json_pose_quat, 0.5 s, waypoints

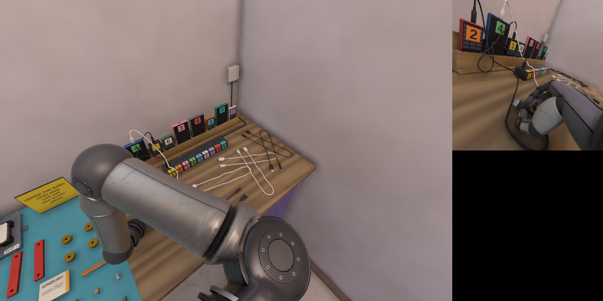R 483 -221 862, 50 -31 -81, -17 -95 26, 6, tips 15 26 91, 15 53 92, 6 37 62, -8 34 56. Base. Head -63 46. Camera 88 -73 1494, 31 -62 -72, -89 -45 0
{"arm": {"position": [0.483, -0.221, 0.862], "rotation": [0.151, 0.950, -0.046, 0.269], "gripper": 0.006, "thumb": [0.015, 0.026, 0.091], "index": [0.015, 0.053, 0.092], "middle": [0.006, 0.037, 0.062], "ring": [-0.008, 0.034, 0.056]}, "base": [0.000, 0.000, 0.000], "head": [-1.102, 0.809]}

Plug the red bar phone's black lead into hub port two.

{"arm": {"position": [0.481, -0.231, 0.853], "rotation": [0.116, 0.953, -0.057, 0.273], "middle": [0.005, 0.036, 0.062], "ring": [-0.008, 0.034, 0.055]}}
